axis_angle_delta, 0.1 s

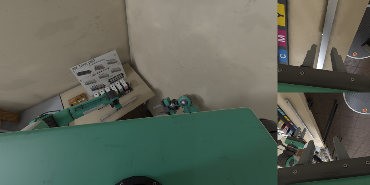R 316 -160 185, 4 67 -74, -82 -40 -41, 44. L 428 145 42, 0 1 -100, -87 -49 -1, 34. Base. Head -6 61. Camera 119 -7 827, 49 -5 -87, -11 -99 0

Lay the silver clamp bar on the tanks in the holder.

right position: 0.0 0.0 0.0; rotation: -0.93 0.36 -0.04 0.1
left position: -0.1 0.0 -1.9; rotation: -0.94 0.34 -0.08 0.5
base: 0.0 0.0 0.0
head: 0.1 0.0
